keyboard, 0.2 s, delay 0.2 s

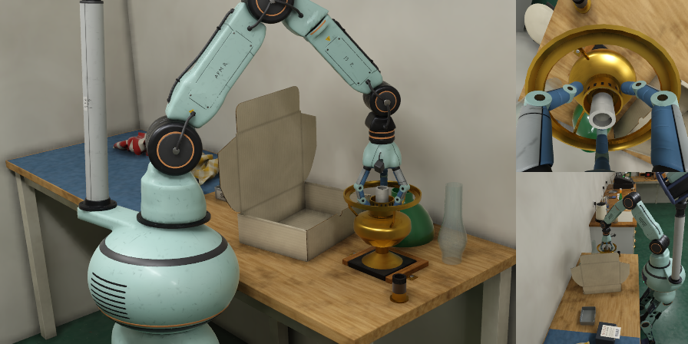R 266 638 1683, 1 100 0, -73 0 68, 64, tips 0 -40 147, 35 20 146, -35 20 147. Base. Camera 1592, -2 31 95, 100 5 0

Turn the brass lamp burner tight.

> d1 q8 x20 thumb 0 13 0 index -10 -6 1 middle 11 -6 0
